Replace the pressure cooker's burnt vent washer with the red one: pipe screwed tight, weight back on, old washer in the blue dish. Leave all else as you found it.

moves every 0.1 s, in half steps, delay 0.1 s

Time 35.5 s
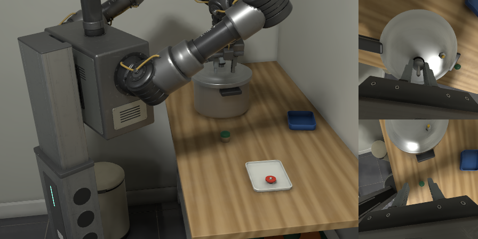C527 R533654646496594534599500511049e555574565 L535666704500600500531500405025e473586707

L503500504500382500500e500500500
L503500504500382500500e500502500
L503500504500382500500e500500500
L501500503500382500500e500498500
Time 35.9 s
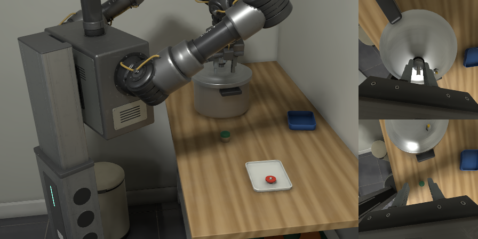C527 R533654646496594534599500511049e555574565 L535666703500600500591500458025e473586707

L501500503500382500500e499496497
L501500503500382500500e499496497
R500500500 L501500503500384500500e503502499
L501500503500382500500e502502501
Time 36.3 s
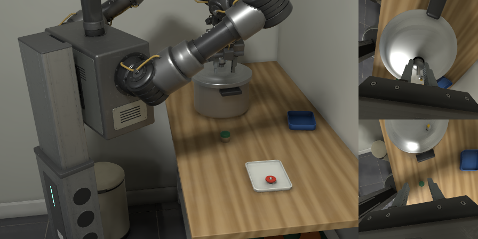C527 R533653646496594534599500511049e555575564 L535666703500600500593500538025e472586707

L501500503500380500500e501500498
L499498502500382500500e501500498
L499498502500382500500e501498498
L499498502500382500500e501498498
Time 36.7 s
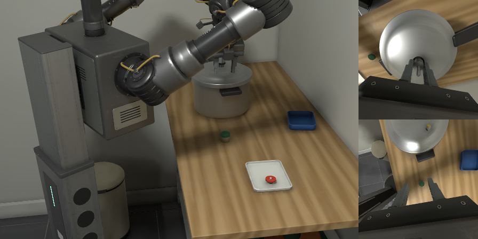C527 R533654646496594534599500511049e554575564 L535666704500600500535500594025e473586707

L499496502500384500500e501498498
L499496502500382500500
L499496502500406500500
L499496502500448500500
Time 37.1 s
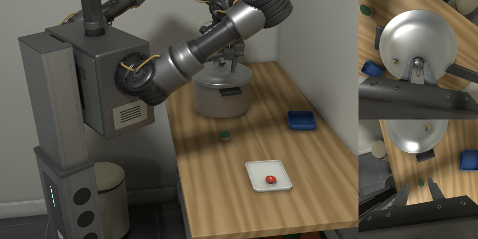C527 R533654646496594534599500511049e555574564 L535665704500600500456500590025e473587708

hold
hold
hold
L500496500500502500510
L500496500500502500509
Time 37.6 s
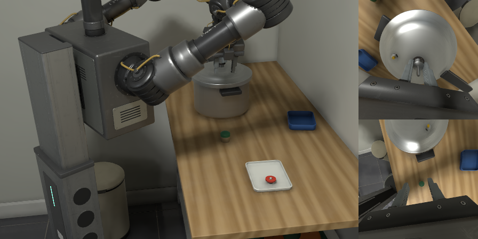C527 R533654646496594534599500511049e555574564 L535665704500600500444500583025e473588708

hold
L498498499
L498500499500508500500e497492496
L500500500500546500500e495484493
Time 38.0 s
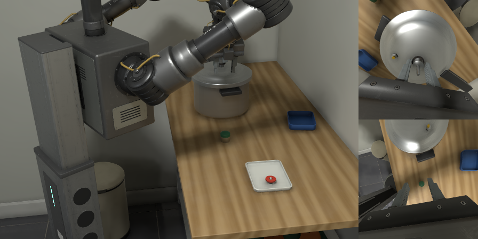C527 R533654646496594534599500511049e555574564 L535665704500600500445500584034e473588708

L500500500500588500500
L498500499500612500500
L498500499500618500500
L500500500500618500500e493472483
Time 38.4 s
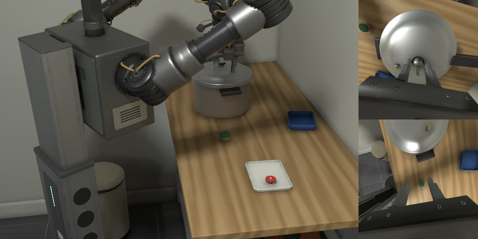C527 R533654646496594534599500511049e554575564 L535665704500600500502500600034e472585706

L500500500500618500500
L498498499500618500500e498490495
L498498499500618500500
L499500502500618500500e500500500
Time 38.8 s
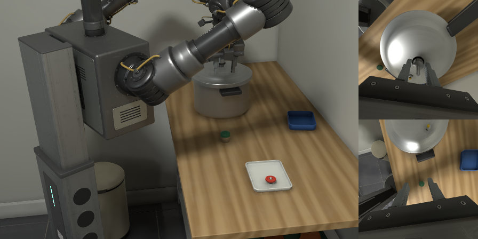C527 R533654646496594534599500511049e555574564 L535665704500600500575500567034e471580704

L499500502500618500500e500500500
L500502500500616500500e501504503
L500500500500616500500e500500500
L500500500500618500500e500502500
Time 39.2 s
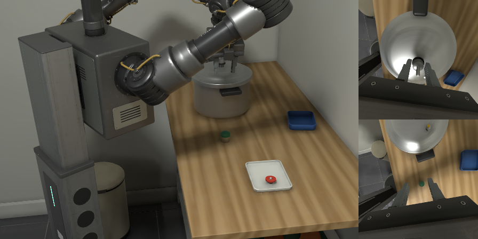C527 R533654646496594534599500511049e555574564 L535665704500600500600500491034e471580704

L500500500501618498500e500498500
L500500500501618498500e499500502
L500500500500620500500e498498499
L500500500500618500500e500500500
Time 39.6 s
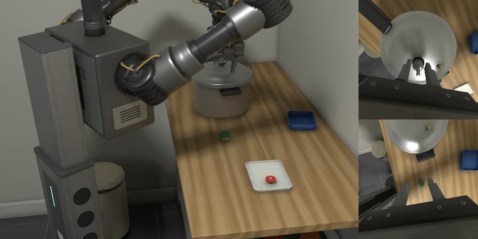C527 R533654646496594534599500511049e555574564 L535665704500600500561500421034e471580704

L500500500500620500500e500500500
L500500500500618500500e499502502
L500500500500618500500e501504503
L500500500500618500500
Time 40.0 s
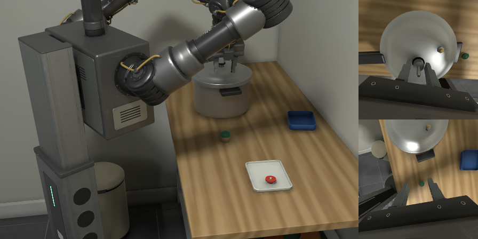C527 R533654646496594534599500511049e555575564 L535665704500600500483500401034e471580704

L498500499500618500500e500498500
L498500499500618500500e499500502
L500500500500616500500e501504503
L499500502500618500500e500502500
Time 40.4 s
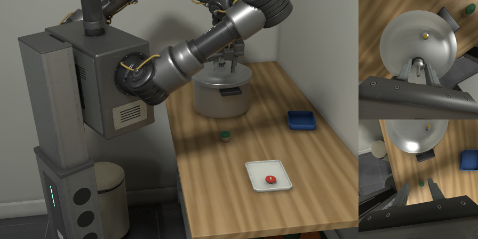C527 R533654646496594534599500511049e555574564 L535665704500600500416500445034e471580704

L500500500500618500500
L500500500500618500500
L498500499500612500500
L498500499500572500500
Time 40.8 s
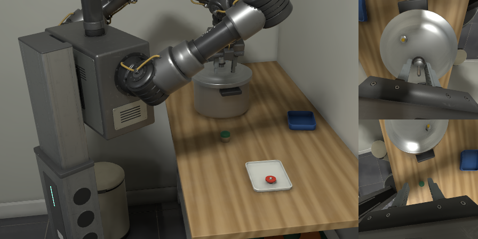C527 R533654646496594534599500511049e554575564 L535666704500600500403500524034e471579702

hold
hold
L500500500500500500466
hold
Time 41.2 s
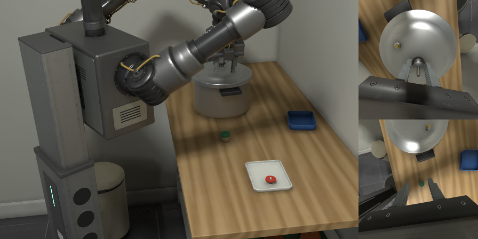C527 R533654646496594534599500511049e554575564 L535666704500600500410500545034e470577701

hold
hold
L500498500500492500500
L500498500500454500500
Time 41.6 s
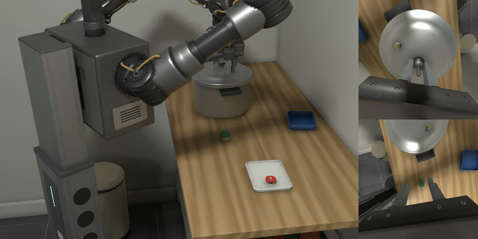C527 R533654646496594534599500511049e554575564 L535666704500600500410500544025e470577701

L500498500500412500500
L500498500500388500500
L500498500500382500500
L500498500500380500500
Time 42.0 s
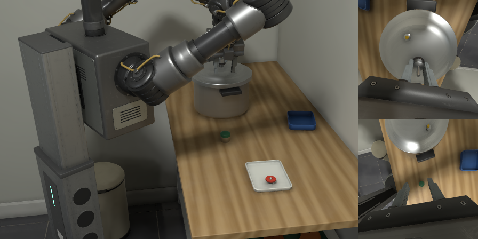C527 R533654646496594534599500511049e554575564 L535666704500600500401500486025e471580703

L500498500500382500500
L500498500500382500500
L502498501500382500500
L502498501500382500500e502510505
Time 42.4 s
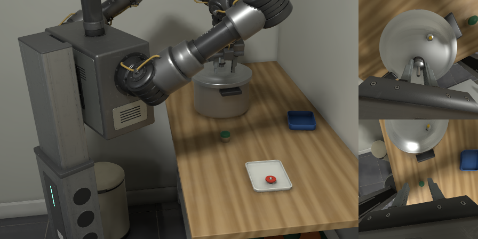C527 R533654646496594534599500511049e554575564 L535666704500600500443500418025e472585706

L502498501500382500500e499502502
L502498501500382500500e498496499
L502498501500382500500e500498500
L502498501500382500500e498498499
